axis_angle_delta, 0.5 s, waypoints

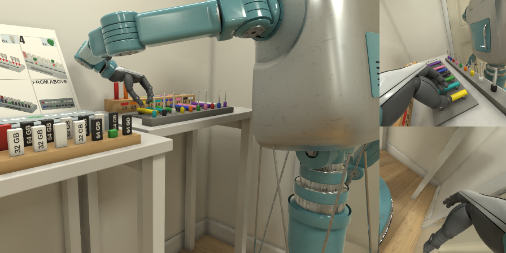R 151 -290 422, 1 0 -100, 100 1 1, 96, tips 15 -12 123, 21 106 124, 4 106 125. L 449 337 855, -46 -25 -85, -22 96 -17, 20, tips 15 -29 124, 24 -64 125, 6 -64 125. Base. Camera -417 802 962, 78 -59 -19, -60 -80 2

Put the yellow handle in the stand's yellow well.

right position: 0.0 0.0 0.0; thumb: 0.0 0.0 0.0; index: 0.0 0.0 0.0
left position: 0.0 0.0 -2.7; rotation: -0.23 -0.61 0.76 0.2; gripper: 1.9; thumb: 0.0 0.0 0.0; index: 0.0 0.0 0.0; middle: 0.0 0.0 0.0
base: 0.0 0.0 0.0
